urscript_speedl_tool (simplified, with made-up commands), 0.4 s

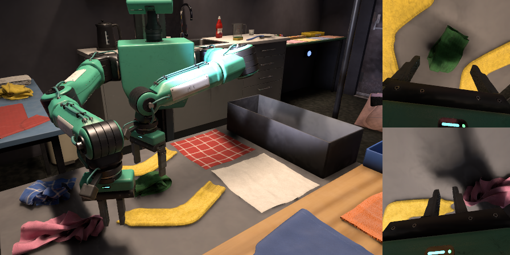R -189 460 527, 0 100 0, -100 0 -10, 26. L -137 452 756, -1 100 0, -76 -1 65, 105. Base. Camera 534, -1 40 92, 100 2 0

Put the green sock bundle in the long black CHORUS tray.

right: speedl(in_tool([0.000, 0.000, 0.000, 0.00, 0.00, 0.00]), a=5)
right: rq_move(196)
left: speedl(in_tool([-0.011, -0.004, 0.010, 0.01, 0.01, 0.51]), a=5)
left: rq_move(12)
set_base([0.000, 0.000, 0.000])
